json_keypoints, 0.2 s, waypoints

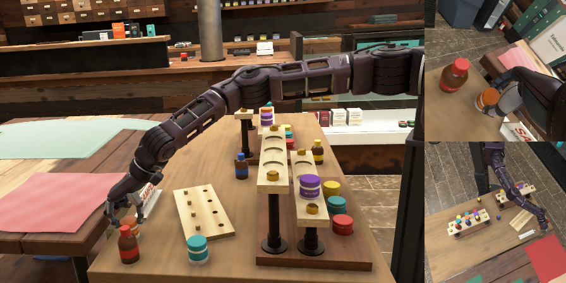R 521 -599 45, 1 0 -100, 67 -74 1, 37, tips 12 10 105, 20 59 106, 6 61 106, -8 34 55, -18 33 50. Base. Camera 933 4 477, -73 -59 -34, -60 79 -7
{"arm": {"points": [520.7, -598.6, 164.9, 502.3, -577.8, 44.7, 540.6, -620.2, 45.1], "thumb": [12.3, 10.1, 104.9], "index": [19.9, 59.1, 105.5], "middle": [5.5, 60.6, 105.5], "ring": [-8.4, 34.2, 55.5], "little": [-17.8, 32.8, 50.1]}, "base": [0.0, 0.0, 0.000]}

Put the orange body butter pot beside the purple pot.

{"arm": {"points": [520.6, -598.6, 164.8, 508.0, -584.0, 44.6, 534.9, -613.8, 44.9], "thumb": [13.3, 27.0, 102.9], "index": [18.9, 54.0, 104.5], "middle": [5.5, 52.6, 103.6], "ring": [-8.4, 34.2, 52.5], "little": [-17.8, 32.8, 48.1]}, "base": [0.0, 0.2, 0.000]}
